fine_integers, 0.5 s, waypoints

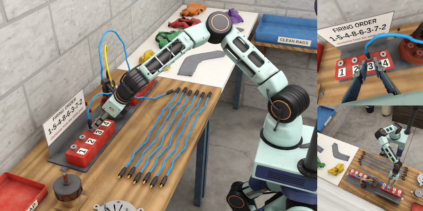R 691 175 107, 62 -2 -78, 3 -100 4, 24. Base. Camera 52 1094 924, 32 -76 -56, -93 -38 -2
69110,17459,10658,29369,603,10224,2370,0,0,0

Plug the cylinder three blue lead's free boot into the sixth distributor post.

64479,10988,11995,29204,3664,6466,3481,9,-41,1
